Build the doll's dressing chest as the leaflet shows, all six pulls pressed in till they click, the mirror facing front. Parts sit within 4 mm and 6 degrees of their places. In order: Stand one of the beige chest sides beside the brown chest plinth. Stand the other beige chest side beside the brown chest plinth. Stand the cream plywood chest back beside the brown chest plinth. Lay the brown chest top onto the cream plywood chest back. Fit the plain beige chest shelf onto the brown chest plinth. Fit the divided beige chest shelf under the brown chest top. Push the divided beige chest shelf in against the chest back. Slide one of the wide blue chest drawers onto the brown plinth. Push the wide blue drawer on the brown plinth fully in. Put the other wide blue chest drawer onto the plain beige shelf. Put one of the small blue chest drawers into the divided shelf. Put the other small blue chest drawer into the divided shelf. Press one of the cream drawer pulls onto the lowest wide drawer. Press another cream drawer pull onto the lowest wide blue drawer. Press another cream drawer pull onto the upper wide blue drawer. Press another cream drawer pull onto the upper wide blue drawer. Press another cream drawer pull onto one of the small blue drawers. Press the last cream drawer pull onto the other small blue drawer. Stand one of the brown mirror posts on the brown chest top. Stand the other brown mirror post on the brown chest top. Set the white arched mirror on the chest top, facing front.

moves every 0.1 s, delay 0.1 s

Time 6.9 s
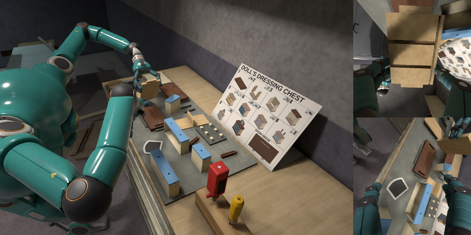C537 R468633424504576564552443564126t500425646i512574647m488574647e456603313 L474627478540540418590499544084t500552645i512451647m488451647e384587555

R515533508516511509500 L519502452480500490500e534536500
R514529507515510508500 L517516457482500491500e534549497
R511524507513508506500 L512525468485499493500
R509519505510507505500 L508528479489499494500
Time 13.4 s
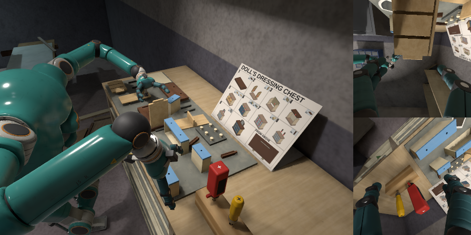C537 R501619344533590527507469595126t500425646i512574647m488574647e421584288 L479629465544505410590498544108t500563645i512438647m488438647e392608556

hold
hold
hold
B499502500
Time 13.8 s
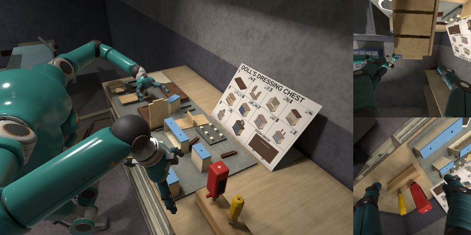C537 R501619343533590527507469595126t500425646i512574647m488574647e420584288 L479629465544505410590498544108t500563645i512438647m488438647e392608556

B498505501
B496509502
B494513502
B492517502
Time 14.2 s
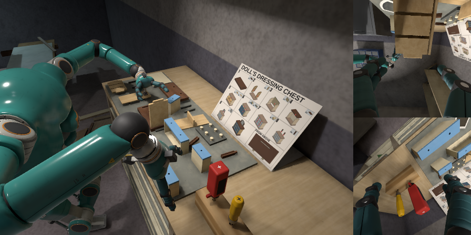C537 R499619347533590527507469595126t500425646i512574647m488574647e419584291 L477629469544505410590498544108t500563645i512438647m488438647e389608560

B490521503
B489524504
B487527504
B486530505
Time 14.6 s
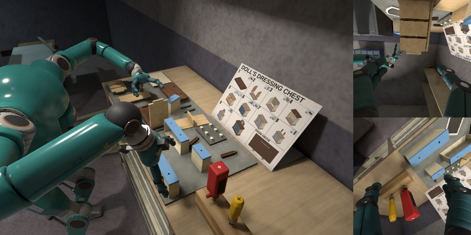C537 R494619358533590527506469595126t500425646i512574647m488574647e414584301 L470629480545505411589498545108t500563645i512438647m488438647e382608569

B485533505
B484535505
L500500501 B483536506
B482537506
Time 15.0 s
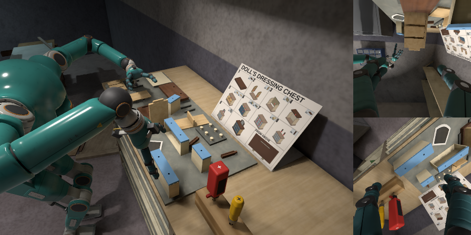C537 R486619374533590528504469595126t500425646i512574647m488574647e407584316 L460629495547505412589498547108t500563645i512438647m488438647e370608583

R500500500 B482538506
B482539506
B482539506
B483538506
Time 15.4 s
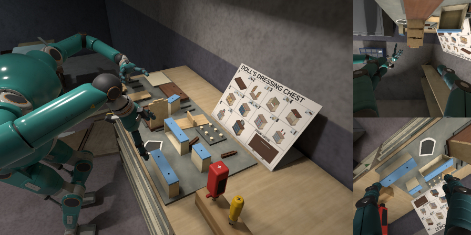C537 R476619391532590528502469595126t500425646i512574647m488574647e399584332 L448629512548505413588498548108t500563645i512438647m488438647e357608599

B483537506
B484535505
B484533505
B485531505
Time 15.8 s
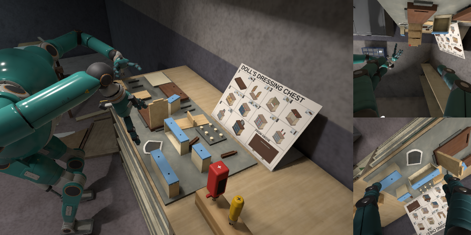C537 R468619407532590529501469595126t500425646i512574647m488574647e391584347 L438629528550505413587498550108t500563645i512438647m488438647e345608613

B487528505
B489525504
B490522503
B491519503
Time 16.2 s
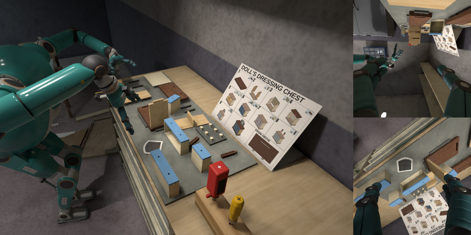C537 R461619419531590529500469595126t500425646i512574647m488574647e385584357 L430629539551505414586498551108t500563645i512438647m488438647e336608623

B493515502
B495511502
B497507501
hold
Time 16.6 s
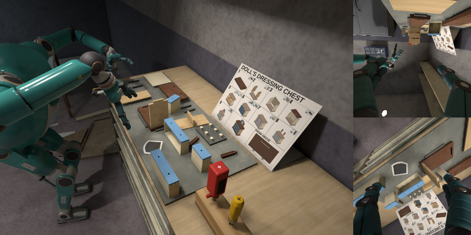C537 R458619424531590529499469595126t500425646i512574647m488574647e383584362 L426629545551505414586498551108t500563645i512438647m488438647e332608627

hold
hold
R496501507500502501500t500508500i500492500m500492500 L500499502501500500500
R490501516500504502500t500512500i500488500m500488500 L499497506503499501500
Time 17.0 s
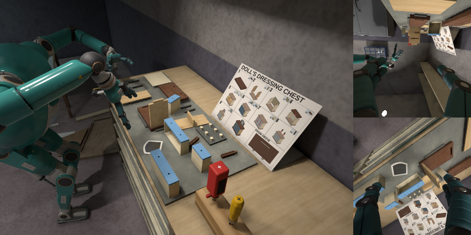C537 R458619425531591529500469595126t500427646i512572647m488572647e383584362 L426629544551506414586498551108t500563645i512438647m488438647e332607627

R483501529499507503500t500511500i500489500m500489500 L499496511506498502500
R476501540499509504500t500505501i500499500m500499500 L498494514508498502500
R470502551499512506500t500510502i500493501m500493501 L498493518510498503500
R466503557499514507500t500499499i500497499m500497499 L498491523512497504500
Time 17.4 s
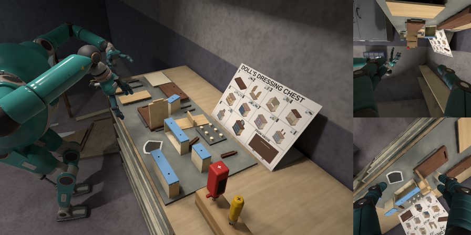C537 R448620441529593524515471595107t500438647i512563647m488563647e393588367 L425627550553517417585495553108t500563645i512438647m488438647e328598628

R464504560498515507500t500500498i500497499m500497499 L497488528515497505500
R464504560499515507500t500498499i500500499m500500499e548505548 L496486531517496505500
R466505561499515507500t500514501i500490501m500490501e545500557 L496486533518496506500
R468507562499515507500t500501500i500501500m500501500e542501566 L496486534519496506500
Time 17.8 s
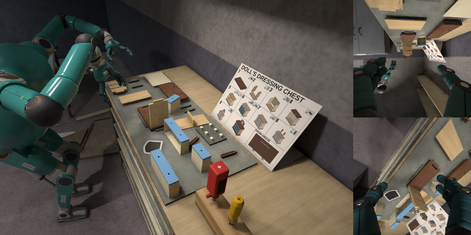C537 R433622466524596515538476589099t500441646i512557647m488557647e413591387 L424622564555540427582488556108t500563645i512438647m488438647e321585626

R472512563498515507500i500502500m500502500e534494568 L497486535519496507500
R477516564498516507500e525489570 L498486535519496507500
R482519565498516506500e519496571 L497486535519496507500
R485523565498516505500e513505572 L497486534519497507500
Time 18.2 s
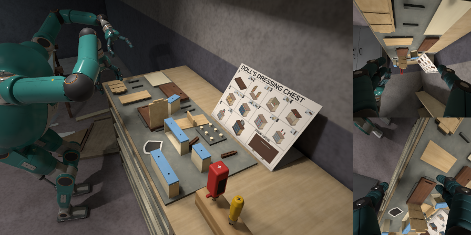C537 R422628494517598507559484579102t500440646i512559647m488559647e425589418 L423616579554563445580480556108t500563645i512438647m488438647e318580624

R488525564497515504500e506509572 L498488532518497507500
R490526564497515504500e498508572 L498489528517497506500
R491526565498515504500 L498494525516498506500
R491526564498515504500 L498498523515498506500
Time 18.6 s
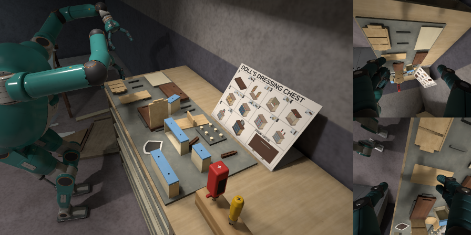C537 R418639521511599498577493564102t500440646i512559647m488559647e425592450 L422612593549580465580474553108t500563645i512438647m488438647e321581625

R492526561498515504500 L498507519514498506500
R493524557498514503500 L499513516514498506500
R494523545499510502500 L499516511512499505500
R497522531500507502500 L499514508509499504500
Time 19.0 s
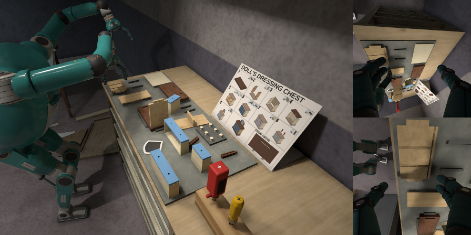C537 R414649545505600492588500548102t500440646i512559647m488559647e416598475 L421617600543589483581471550108t500563645i512438647m488438647e325583625

R499521516501504501500 L499511505506499503500
R500518506 L500507503504500502500
R501511501
hold
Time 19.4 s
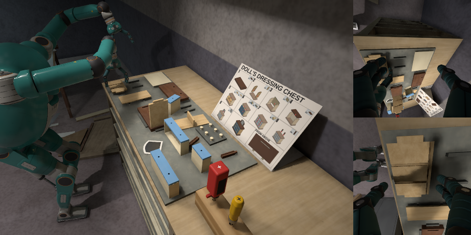C537 R414657549504600492589500545102t500440646i512559647m488559647e413602479 L421620602540591489582470548108t500563645i512438647m488438647e327584625

L500500500
hold
hold
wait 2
R499506500
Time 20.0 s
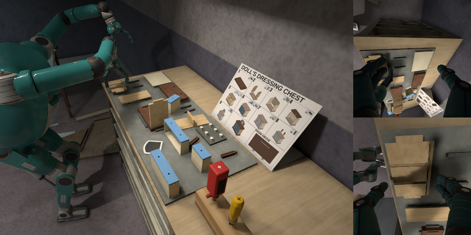C537 R414657549504600492589500545102t500440646i512559647m488559647e413602479 L421620602540591489582470548108t500563645i512438647m488438647e327584625

R498513500500501501500e501504499
R498516500
R500513500
R500508500
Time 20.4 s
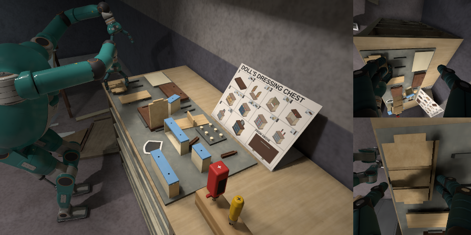C537 R413662549503600492590501544102t500440646i512559647m488559647e413604479 L421620602540591489582470548108t500563645i512438647m488438647e327584625

hold
hold
Rt500505500i500496500m500496500
Rt500506500
Ri500496500m500496500
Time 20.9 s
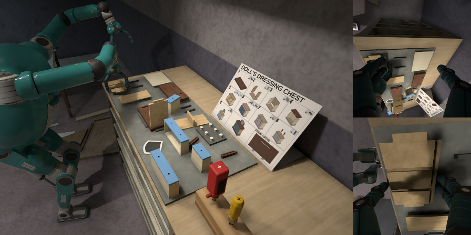C537 R413663549503600492590501544096t500443646i512556647m488556647e413605479 L421620602540591489582470548108t500563645i512438647m488438647e327584625

Ri500495500m500495500
hold
Rt500501500i500495500m500495500
Rt500502500i500495500m500495500
Rt500503500i500495500m500495500
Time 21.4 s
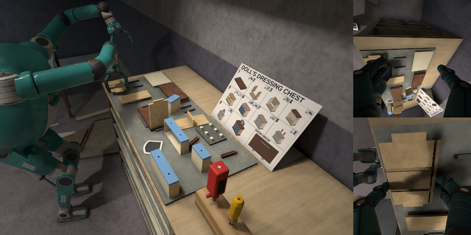C537 R413663549503600492590501544089t500445646i512551647m488551647e413605479 L421620602540591489582470548108t500563645i512438647m488438647e327584625

Rt500499500i500499500m500499500
R500497500t500508500i500495500m500495500
R500493500t500517500i500489500m500489500
R500486500t500523500i500484500m500484500
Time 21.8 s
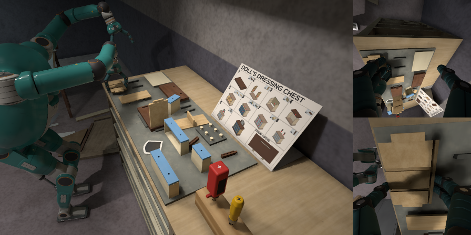C537 R413662549503600492590501544086t500447645i512550647m488550647e413604479 L421620602540591489582470548108t500563645i512438647m488438647e327584625

R500480500
R500479500t500522498i500481499m500481499
R500483500t500522498
R500491500
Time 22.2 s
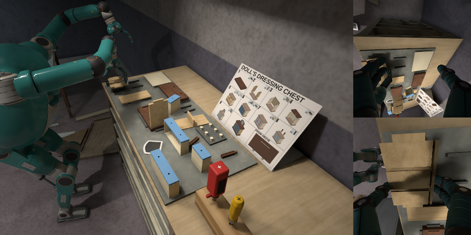C537 R413654549503600492590501544084t500448646i512549647m488549647e413600479 L421620602540591489582470548108t500563645i512438647m488438647e327584625

hold
hold
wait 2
R501498498501499500500 L497493501495497501500t500498500i500501500m500501500
R504496496503499500500 L493484503489493502500
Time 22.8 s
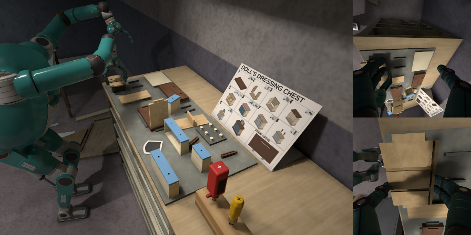C537 R413653549503600492590501544084t500448646i512549647m488549647e414600478 L421620602540591488582471549108t500563645i512438647m488438647e326584625

R507495494506499500500 L488472506481489503500
R509493492508498500500 L485465507473485504500i500501500
R512491489510497500500 L485463504469483506500
R516488487512496500500 L488467499467482508500
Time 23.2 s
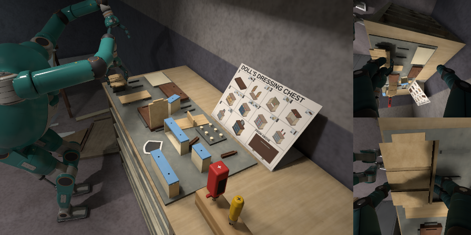C537 R416650546503600502588496547084t500448646i512549647m488549647e419600469 L415607604540586467572494570105t500561645i512439647m488439647e321581625

R520486484515495501500 L496476491467483510500
R522484482517495501500 L503487482467485512500
R524483480518495500500e514506447 L512500471467487514500
R525482479519494500500e510507446 L518508464467488516500
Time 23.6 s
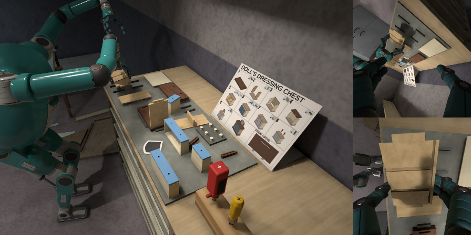C537 R425644540502597525585485550084t500448646i512549647m488549647e426602449 L414598598539569439550540577105t500561645i512439647m488439647e322582625

R525482479520494500500 L521514459467490519500
R525483479519495500500 L522516458468492520500
R524483480519495499500 L523516457468494521500
R524483481519495498500 L522515457469496522500
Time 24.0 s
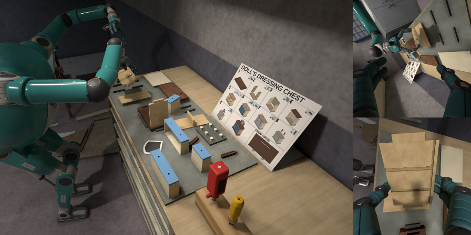C537 R435636531500586552581469551084t500448646i512549647m488549647e427608427 L423604580534544417522583552105t500561645i512439647m488439647e331590626

R523484481519495498500 L522516457470498524500e532527498
R523484480519496498500 L523516456470501525500e534531495
R523484481518496498500 L523515456471504525500e538535491
R522486482517496498500 L522517456472506525500
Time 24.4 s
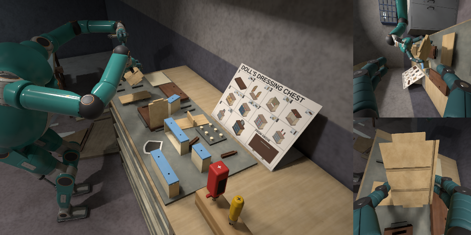C537 R445629523498568574576453545084t500448646i512549647m488549647e424616412 L433610560524513404487599510105t500561645i512439647m488439647e347604624

R520484485516496498500 L522514456474508525500
R517489487514497499500 L522517455475511526500
R514491489512498499500 L521515456476512525500
R511493491509499499500 L519514459478512523500
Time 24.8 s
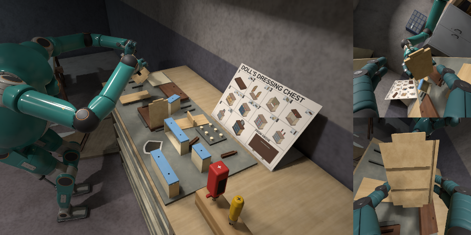C537 R453622518496550587572442537084t500448646i512549647m488549647e421623406 L442616541512482402450584478105t500561645i512439647m488439647e365621613

R508495494506499499500 L514510469483509517500
R505496496504499499500 L509507479488506512500
L505503491
R500500500501500500500
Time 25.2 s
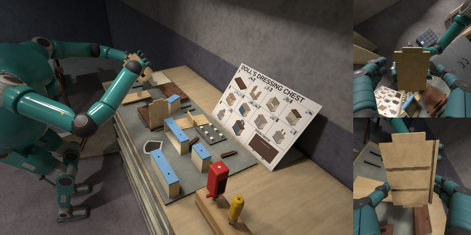C537 R456620515495542591571438533084t500448646i512549647m488549647e420625405 L447619529507462408429563469105t500561645i512439647m488439647e373629604

L500500500
L499500500500500500500
hold
L500500500
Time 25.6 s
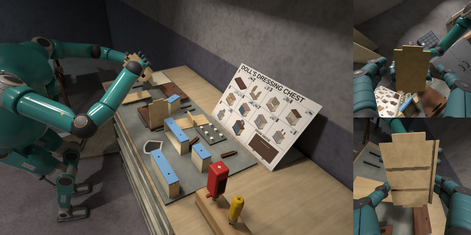C537 R456620515495542591571438533084t500448646i512549647m488549647e420625405 L447619529507462408429563469105t500561645i512439647m488439647e373629604

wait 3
L499498496
L499496492
L499494488
L500493486500499500500
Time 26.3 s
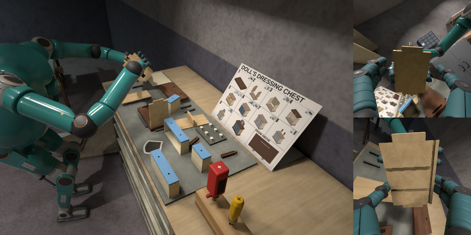C537 R456620515495542591571438533084t500448646i512549647m488549647e420625405 L447618526507462408429563469105t500561645i512439647m488439647e373629604

L500494486
L500495489
hold
hold
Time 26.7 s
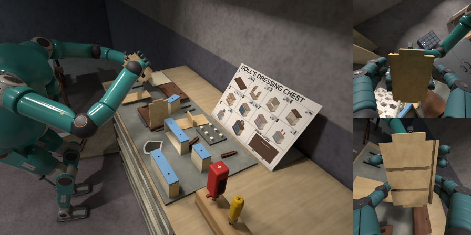C537 R456620515495542591571438533084t500448646i512549647m488549647e420625405 L447616521508462408429563468105t500561645i512439647m488439647e374629603

L501500500
Lt500496500i500505500m500505500
hold
Lt500496500i500505500m500505500
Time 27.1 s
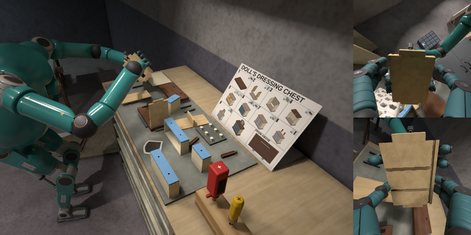C537 R456620515495542591571438533084t500448646i512549647m488549647e420625405 L447616521508462408429563468099t500559645i512443647m488443646e374629603

Lt500497500i500505500m500505500
Li500505500m500505500
Lt500498500i500505500m500505500
Lt500497500i500505500m500506500
Lt500496500i500500501m500501500
Lt500496500i500499500
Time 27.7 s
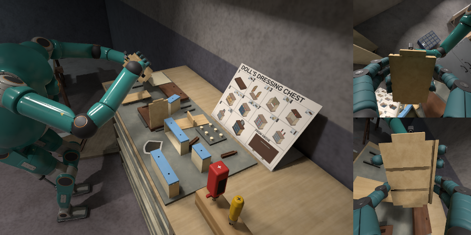C537 R456620515495542591571438533084t500448645i512549647m488549647e420625405 L447616521508462408429563468089t500555645i512448646m488448646e374629603

Lt500496500m500499500
Lt500498501i500503500m500505501
Lt500490501i500510501m500512501
Lt500482500i500517500m500518500
Lt500480499i500517500m500519500
Lt500479498i500517499m500519499
Rt500511500i500491500m500491500
Rt500499500i500499500m500500501
Rt500499500i500502500m500502500
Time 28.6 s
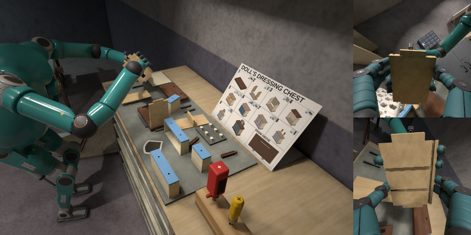C537 R456620515495542591571437533087t500445645i512549647m488549647e420625405 L447616521508462408429563468084t500551646i512450647m488450647e374629603

Rt500498500i500503500m500503500
Rt500498500i500504500m500504500
Rt500494500i500508500m500508500
Rt500488500i500512500m500512500
Rt500492500
Rt500497500
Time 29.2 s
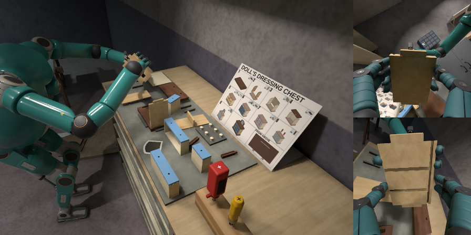C537 R456620515495542591571438533107t500436645i512560647m488560647e420625405 L447616521508462408429563468084t500552646i512450647m488450647e374629603

hold
hold
hold
R500499496
R501495489
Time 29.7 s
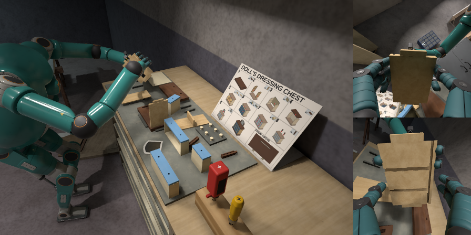C537 R456620515495542591571438533111t500435645i512563647m488563647e420625405 L447616521508462408429563468084t500552646i512450647m488450647e374629603

R501493484
R501492483
R500495487
R500497494
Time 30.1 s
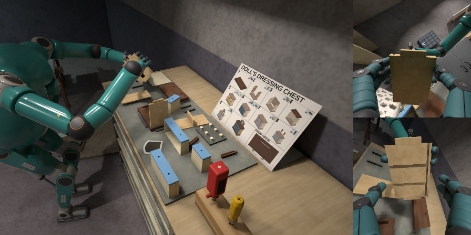C537 R457617508495542591571437532111t500435645i512563647m488563647e419624401 L447616521508462408429563468084t500552646i512450647m488450647e374629603

hold
hold
hold
hold
R495503494500503503500 L503502495501499505500
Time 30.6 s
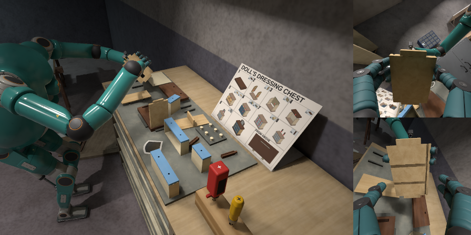C537 R457616508495542591571438533111t500435645i512563647m488563647e419624401 L447616521508462408429563468084t500552646i512450647m488450647e374629603

R490506486499507506500 L507504489502497511500
R482511474498513510500e481494461 L513506480504495520500
R475515464497518515500e471488448 L518509471506493528500
R472522457497524520500e462481442 L522511465508492534500
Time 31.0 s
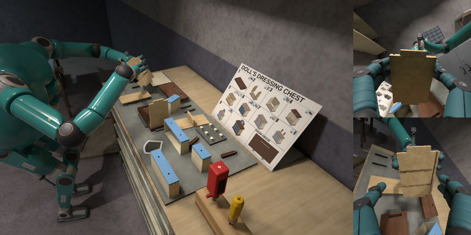C537 R450621498505544589584450520111t500435645i512563647m488563647e411622385 L453619513523471407417543466084t500552646i512450647m488450647e375626604

R476527455498528523500 L524512464508491536500
R492535462499529524500 L522513468507492533500
R511540471500529523500 L518515473506493528500
R524541480502527520500 L512523484504495517500
